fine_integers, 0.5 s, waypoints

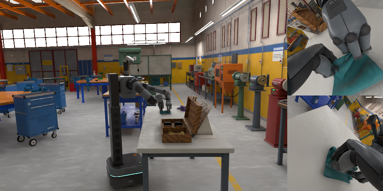R 462 -29 842, 12 -4 -99, 46 89 2, 0, tips 16 42 121, 24 57 125, 6 53 123, -14 43 56. L 552 -46 840, -1 -5 -100, 21 98 -5, 0, tips 18 -42 121, 25 -58 125, 6 -56 124, -14 -42 56. Base. Camera -480 -2454 1429, 28 95 -15, 96 -29 -3
46248,-2898,84223,7129,29300,-106,0,1624,4208,12146,2441,5726,12469,560,5349,12309,-1354,4258,5644,55185,-4640,83951,-3345,-31201,769,0,1802,-4238,12098,2452,-5839,12450,560,-5611,12356,-1352,-4245,5642,0,0,0

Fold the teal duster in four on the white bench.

46093,-3154,83838,7124,29305,-124,0,1873,5309,11695,2391,4926,12119,560,4999,12059,-1353,4208,5894,55082,-4837,83715,-3344,-31210,789,0,1853,-5188,11699,2403,-5090,12151,560,-5159,12055,-1352,-4195,5892,8,0,3
